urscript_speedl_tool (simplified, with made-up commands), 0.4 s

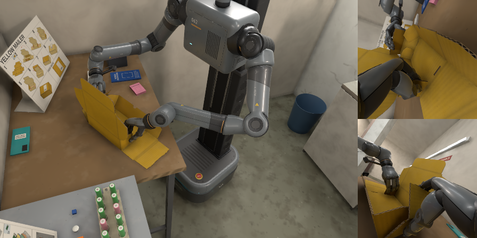R -315 853 916, 22 71 -67, 3 -69 -72, 96, tips 16 -13 121, 28 100 125, 6 101 124, -13 40 66. L -170 910 743, -40 86 -33, 76 10 -64, 0, tips 15 -40 122, 24 -53 124, 6 -53 124, -13 -54 120. Base. Camera 1743, 4 72 69, 100 -5 0

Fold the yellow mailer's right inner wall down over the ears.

right: speedl(in_tool([0.004, -0.050, -0.051, -0.10, -0.40, 0.65]), a=5)
right: rq_move(0)
right: set_thumb([0.003, 0.002, -0.001])
right: set_index([0.003, 0.012, -0.006])
right: set_middle([0.000, 0.011, -0.001])
right: set_ring([0.000, 0.000, 0.000])
left: speedl(in_tool([0.000, 0.000, 0.000, 0.00, 0.00, 0.00]), a=5)
left: rq_move(255)
left: set_thumb([0.000, 0.000, 0.000])
left: set_index([0.000, 0.000, 0.000])
left: set_middle([0.000, 0.000, 0.000])
left: set_ring([0.000, 0.000, 0.000])
set_base([0.000, 0.000, 0.000])
